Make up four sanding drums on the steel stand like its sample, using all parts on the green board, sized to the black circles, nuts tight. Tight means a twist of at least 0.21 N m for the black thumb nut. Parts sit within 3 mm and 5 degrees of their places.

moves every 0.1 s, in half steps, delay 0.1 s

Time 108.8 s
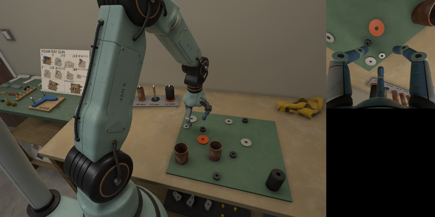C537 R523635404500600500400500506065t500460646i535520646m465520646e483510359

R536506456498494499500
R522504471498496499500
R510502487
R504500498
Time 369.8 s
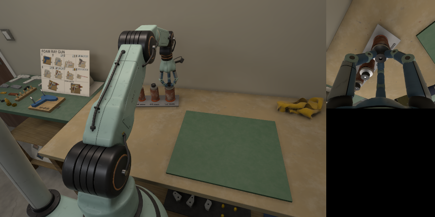C537 R496633481500600500494500400021t500481646i516509646m485510646e475548399

R499498502500478500500t500497500i503501500m498502500
R499498502500444500500t500495500i505502500m497503500
R500498500498410499500t500493500i506503500m494504500
R501500498498394499500t500495500
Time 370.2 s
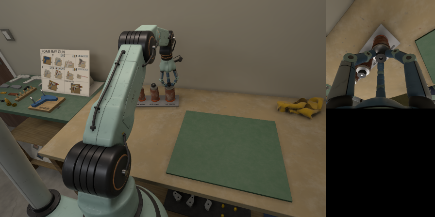C537 R496632481500600500517500401027t500478646i519511646m482511646e475548399

R500502500500390500500m496501500
R500500500500390500500
R500500500500390500500
R500500500500390500500
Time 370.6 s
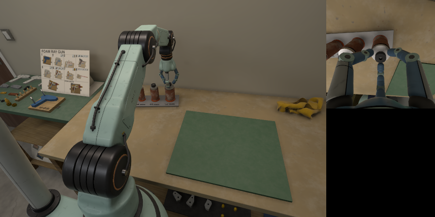C537 R496632481500600500584500445038t500473646i523513646m477514646e475548399

R500500500500390500500
R500500500500392500500
R500500500498390499500
R500500500498392499500
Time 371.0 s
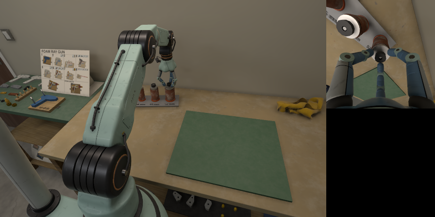C537 R496632481500600500597500525038t500473646i523513646m476513646e475548399

R500500500500392500500
R500500500500392500500
R500500500498390499500
R500500500498392499500
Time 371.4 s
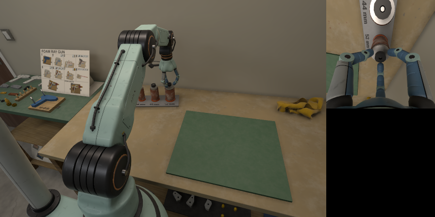C537 R496632481500600500546500589038t500473646i523513646m476513646e475548399

R500500500500392500500
R500500500500392500500
R500500500498392499500
R500500500498392499500
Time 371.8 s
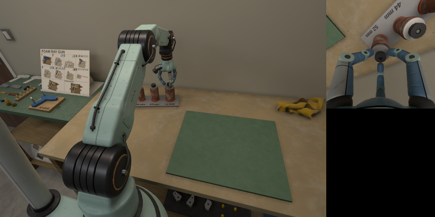C537 R496632481500600501466499594038t500473646i523513646m476513646e475548399

R500500500498390499500
R500500500500390500500
R500500500500390500500
R500500500498390499500
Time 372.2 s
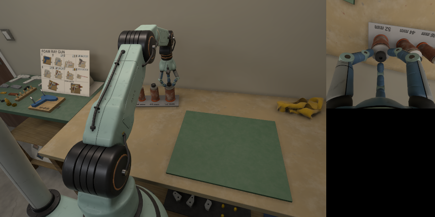C537 R496632481500600500408500539038t500473646i523513646m476513646e475548399

R500500500498392499500
R500500500500392500500
R500500500500392500500
R500500500498392499500
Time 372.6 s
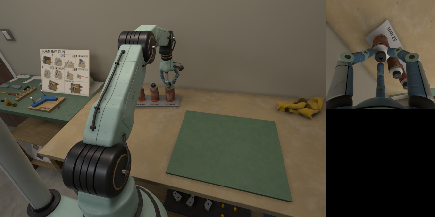C537 R496632481500600500409500458038t500473646i523513646m476513646e475548399

R500500500498400499500
R500500500500438500500
hold
hold
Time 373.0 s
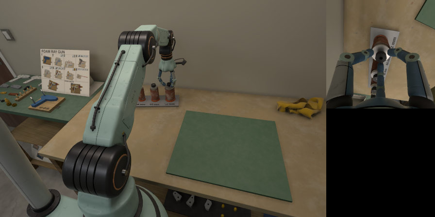C537 R496632481500600500456500410038t500473646i523513646m476513646e475548399

R500500500500500500500
hold
Rt500503500i496498500m504498500
hold
R500500500500502500500t500503500m504498500
R500500500500504500500t500503501i496498500m504498500
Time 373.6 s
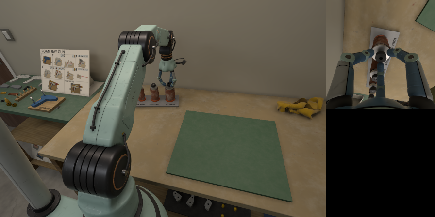C537 R496632481500600500457500410033t500475646i521512646m479512647e475548399

R500500500500504500500t500503501i496498500m504498500
R500500500500508500500t500504500i496498500m504498500
R500500500500512500500t500505500i496498500m501500500
R500502500500522500500t500505500i500501500
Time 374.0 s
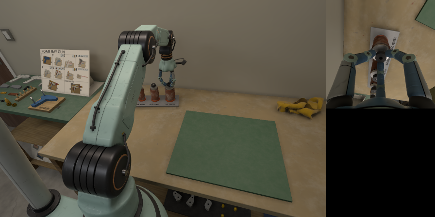C537 R496632481500600500453500412026t500479647i518510647m482511647e475548399

R500502500500536500500t500501500i498499499m502499499
R500502500500564500500t500505497i491495495m510493495
R500500500500592500500t500511494i483490491m517489491
R500500500502604501500t500516492i478489488m520488488
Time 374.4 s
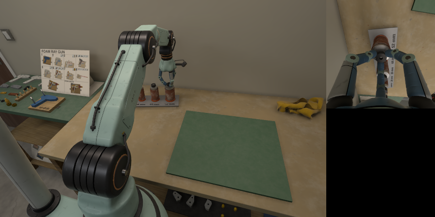C537 R496632481500600500429500430023t500481647i518509646m483510646e475549400

R500498500502608501500m519489489
R500498500500608500500
R500498500500606500500
R500498500500606500500
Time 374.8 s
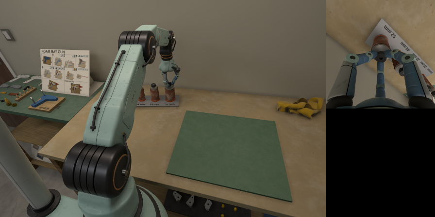C537 R496633481500600500400500503021t500482646i517509646m484509646e475549400

R500498500502606501500
R500498500502608501500
R500498500500608500500
R499498502500608500500
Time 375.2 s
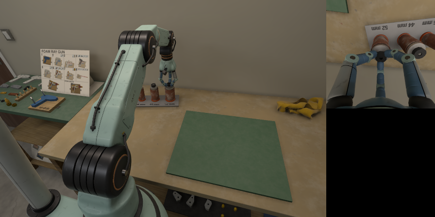C537 R496633481500600500433500574021t500482646i517509646m484508646e476548399

R499498502502606501500
R499498502502606501500
R499498502500606500500t500515492m519492490
R499498502500606500500
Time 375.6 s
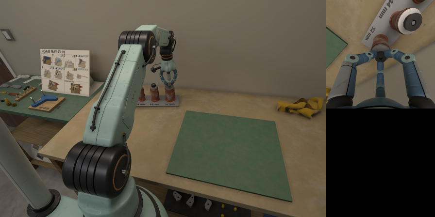C537 R496633481500600500508500600021t500482646i517508646m484508646e476548399

R499498502503608499500
R499498502503606499500
R501498503500606500500
R501498503500606500500
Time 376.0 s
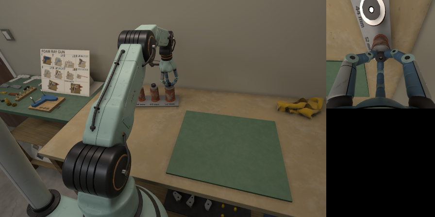C537 R496633481500600500578500563021t500482646i516509646m484509646e475548399

R501498503502606501500
R501498503503608499500
R502498501501606498500
R502498501500606500500
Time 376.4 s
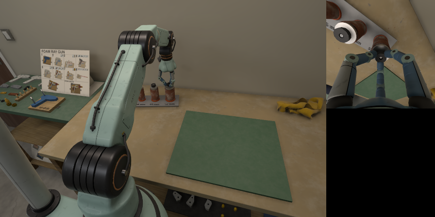C537 R496633481500600500599500487021t500482646i516509646m484509646e475548399

R502498501502608501500
R502498501503608499500
R502496501500606500500
R502496501500606500500
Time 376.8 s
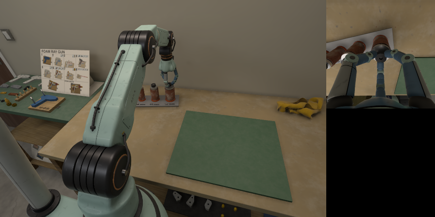C537 R496633481500600500559500419021t500482646i516509646m484509646e475548399

R503498499502600501500
R501498498503560499500
R501496498500520500500
hold
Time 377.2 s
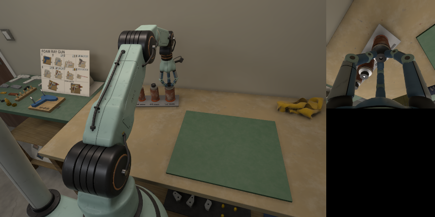C537 R496633481500600500496500400021t500482646i516509646m484509646e475548399

R502498501500500500500
hold
hold
R501498498500498500500t500511495i484491491m516494492
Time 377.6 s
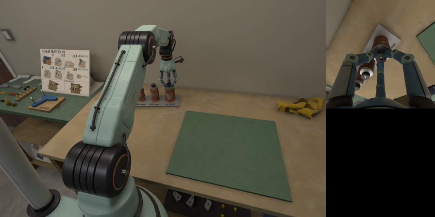C537 R496633481500600500495500400021t500482646i516509646m484509646e475549400

R501498498500494500500t500504499i494497498m506498498
R501500498500488500500t500499500i501501500m499501500
R500500500501478498500t500497500i503502500m497502500
R500500500500444500500t500495500i504502500m496503500
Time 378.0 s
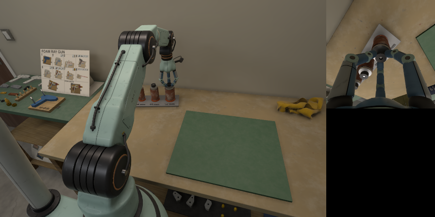C537 R496633481500600500502500400024t500480646i517510647m482509647e475548399

R500500500498410499500t500493500i507503500m494505500
R500500500498396499500i505503500
R500500500500392500500i503502500m497502500
R500500500500390500500
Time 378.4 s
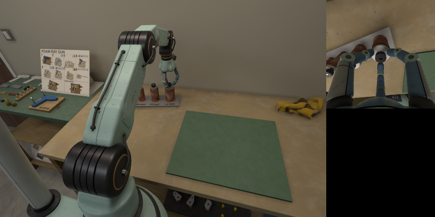C537 R496633481500600500563500422038t500474646i523513647m477514647e475549400

R500500500500392500500
R500500500500392500500
R500500500498390499500
R500500500498390499500
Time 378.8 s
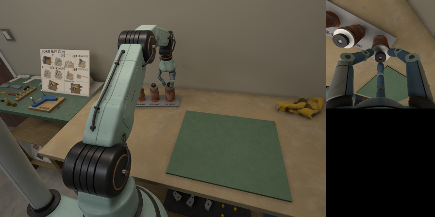C537 R496633481500600500600500494038t500473646i523514647m476514647e475548399

R500500500500390500500
R500500500500392500500
R500500500498392499500
R500500500498392499500
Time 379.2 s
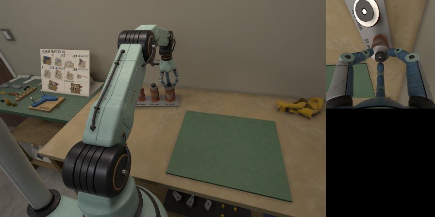C537 R496633481500600500571499570038t500473646i523514647m476514647e475548399

R500500500499392502500
R500500500499390502500
R500500500498392499500
R500500500499390497500
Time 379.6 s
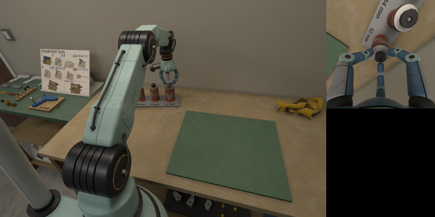C537 R496633481500600500497500600038t500473646i523514647m476514647e476548399

R500500500500392500500
R500500500500392500500
R500500500498392499500
R500498500498390499500
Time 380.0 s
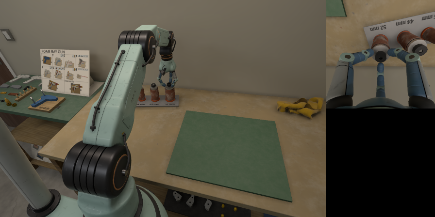C537 R496633481500600500425500566038t500473646i523514647m476514647e475548399

R500500500500390500500
R500500500500392500500
R500500500498392499500
R500500500498390499500
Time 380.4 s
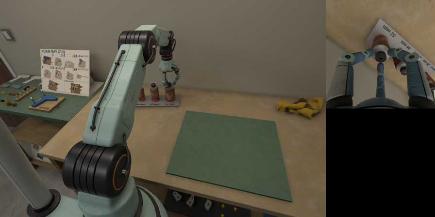C537 R496633481500600500401500488038t500473646i523514647m476514647e475548399

R500500500500392500500
R500500500500392500500
R500500500500398500500
R500500500500438500500
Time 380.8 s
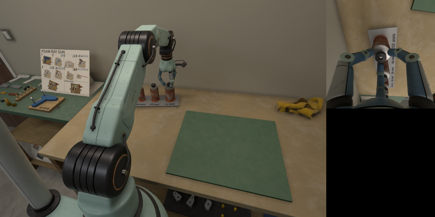C537 R496633481500600500441500419038t500473646i523514647m476514647e475548399

R500500500500478500500
hold
hold
R500500500500502500500t500504500i496498500m505497500
hold
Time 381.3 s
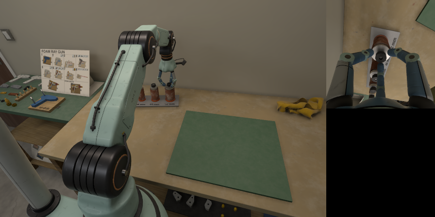C537 R496633481500600500457500410038t500473646i523514647m476514647e475548399

R500500500500504500500t500504500i496497500
R500500500500506500500t500504500i496497500m505497500
R500500500500508500500t500504500i496497500m505497500
R500500500500512500500t500504500i496498500m505497500
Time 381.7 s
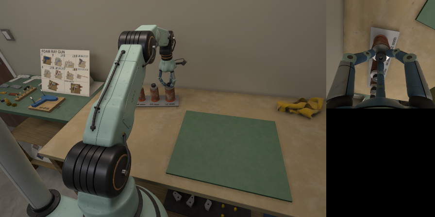C537 R496633481500600500454500411028t500478646i519511647m481511647e475548399

R500500500500522500500t500504501i499500500m500500499
R500500500500536500500t500501500i497499499m503498499
R502502501500564500500t500506497i490495495m510493495
R500502500500592500500t500512493i482490490m518488490
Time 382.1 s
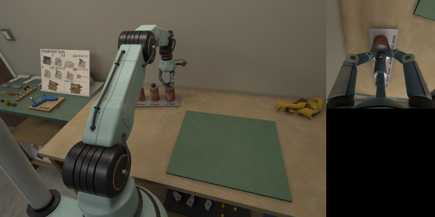C537 R496633481500600500439500421025t500481647i518510647m483511647e475548399

R500500500500604500500t500515492i478488488m522486487
R500500500500608500500i479489488m521487487
R501498498500606500500m520488488
R501498498500606500500i479490488
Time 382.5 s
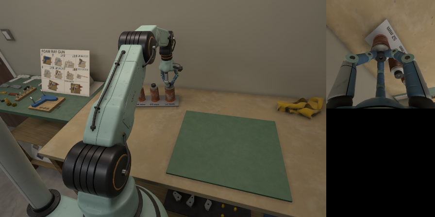C537 R496633481500600500401500483021t500482646i517508646m485509646e475549400

R500498500502608501500
R500498500502606501500
R500498500500608500500
R500498500500606500500
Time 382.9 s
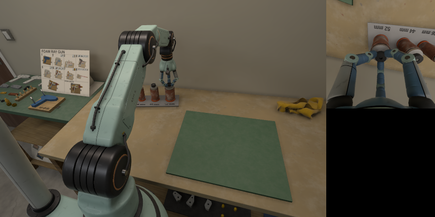C537 R496633481500600500420500560021t500482646i517508646m485509646e476548399

R498498499500606500500
R498498499500606500500
R500498500500608500500
R499498502502606501500
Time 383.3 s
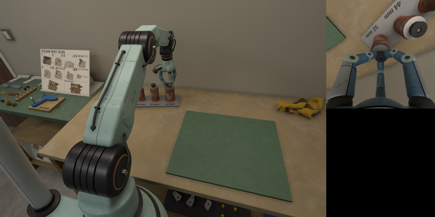C537 R496633481500600500488500599021t500482646i517508646m485509646e475549400

R499498502503606499500
R499498502500606500500
R499498502500606500500
R499498502502608501500
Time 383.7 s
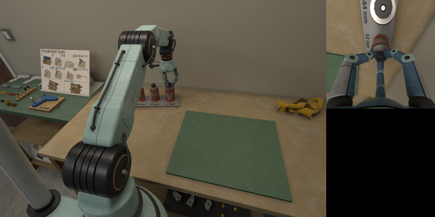C537 R496633481500600500564500577021t500481646i517508646m484508646e475549400

R499498502503606499500
R499498502503608499500
R499498502502606501500
R501498503502606501500
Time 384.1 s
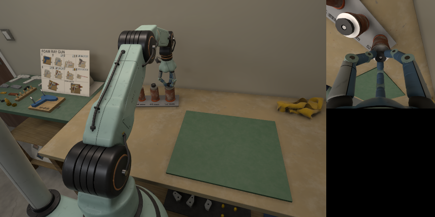C537 R496633481500600500600500507021t500481646i517508646m484508646e475548399

R501498503500606500500
R501498503500608500500
R501498503501608498500
R501498503501608498500
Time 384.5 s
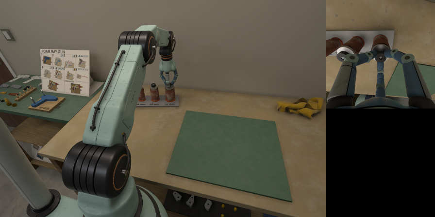C537 R496633481500600499574500432021t500482646i517508646m484508646e475549400

R501496503503606499500
R502496501502600501500
R502498501500562500500
R502498501501520498500
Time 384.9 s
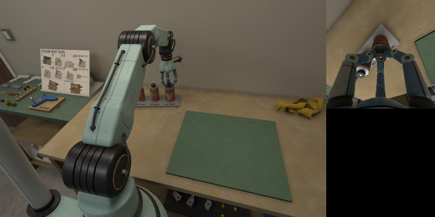C537 R496633481500600500503500400021t500482646i517508646m484509646e475548399

hold
hold
R502498501500496500500t500512494i484493492m515491492
R502498501500494500500t500504499i495497498m505497498
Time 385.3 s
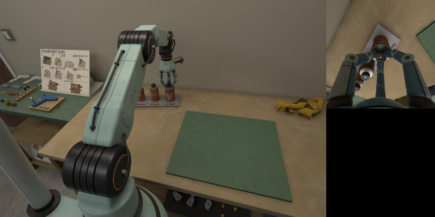C537 R496633481500600500494500400021t500482646i517509646m484509646e475548399

R502498501500490500500t500499500i501500500m499501500
R502500501500478500500t500497500i503501500m498501500
R502500501500444500500t500495500i504502500m497502500
R500500500500410500500t500492500i506503499m494504499
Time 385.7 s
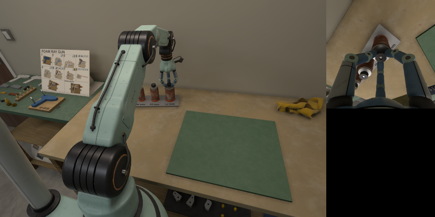C537 R496633481500600500503500400025t500480646i518510647m482510647e475548400

R500500500500394500500t500495501i505503500m494505499
R500500500498392499500i503502500m496503499
R500500500498390499500t500499500m499501500
R500502500500390500500
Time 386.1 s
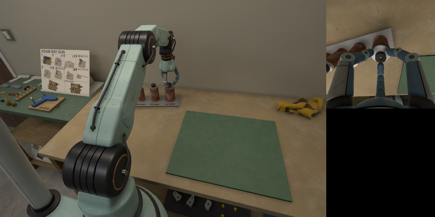C537 R496633481500600500570500429038t500474647i524513646m476514646e475549400

R501500498500390500500
R501500498500392500500
R500500500500392500500
R499500502498390499500
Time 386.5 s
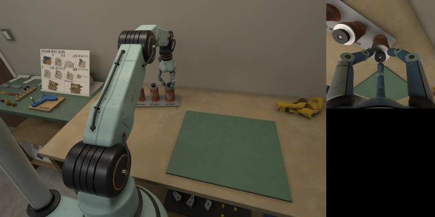C537 R496633481500600500600500504038t500473646i524513646m476514646e475548399

R500500500498392499500
R500500500498392499500
R500500500500390500500
R500500500500392500500
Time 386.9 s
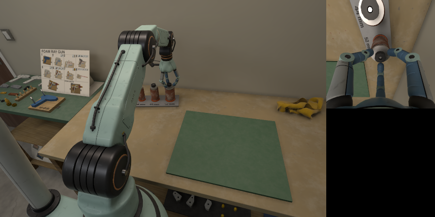C537 R496633481500600500564500577038t500473646i524513646m476514646e475548399

R500500500498392499500
R500500500498390499500
R500500500498392499500
R500498500500392500500
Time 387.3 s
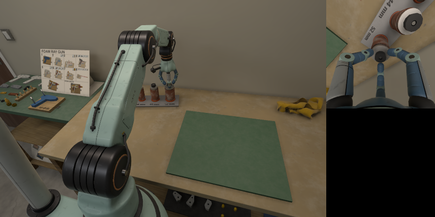C537 R496633481500600500487500599038t500473646i524513646m476514646e475548399

R500500500500390500500
R500500500498392499500
R500500500498392499500
R500500500498390499500
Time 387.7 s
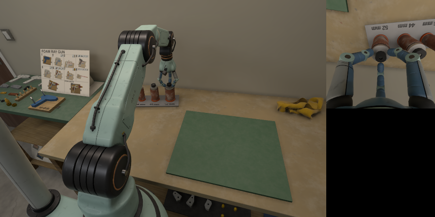C537 R496633481500600500418500557038t500473646i524513646m476514646e475548399

R500500500498392499500
R500500500500390500500
R500500500500390500500
R500500500500390500500
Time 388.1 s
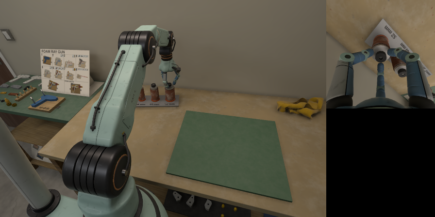C537 R496633481500600500402500478038t500473646i524513646m476514646e475548399

R500500500498392499500
R500500500498400499500
R500500500500436500500
R500500500
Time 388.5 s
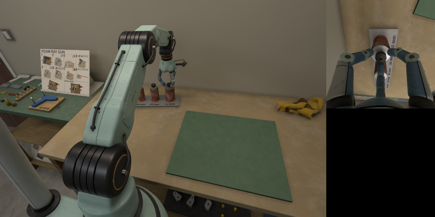C537 R496633481500600500449500414038t500473646i524513646m476514646e475549400

hold
hold
Rt500504500i496498500m504498500
R500500500500502500500
R500500500500504500500t500504500i496498500m504498500
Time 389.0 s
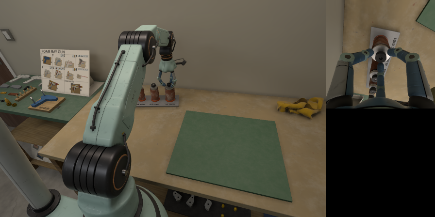C537 R496633481500600500457500410037t500473646i523513646m477513646e475548399

R500500500500504500500t500504500i496498500m504497500
R500500500500508500500t500504500i496498500m504497500
R500500500500512500500t500504500i496498500m504497500
R500500500500522500500t500504500i500501500m502499500
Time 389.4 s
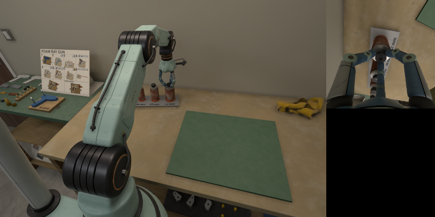C537 R496633481500600500454500411026t500479646i519510647m482510647e475548399

R500500500500536500500t500504500i500501500m500500499
R500500500500566500500t500505498i491496496m508495496
R500500500500592500500t500510495i484491492m515490492
R500500500500604500500t500511494i483490491m516489491
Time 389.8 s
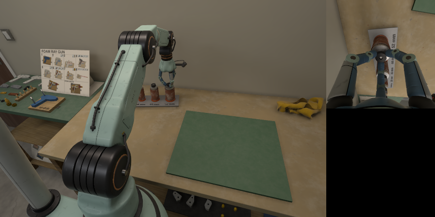C537 R496633481500600500429500430024t500481647i518510647m483511646e475548400

R500500500502606501500t500513494i483490491m517488491
R500500500502606501500t500514492i481490489m518488489
R500500500500608500500t500515492i480490489m518487489
R500500500500606500500
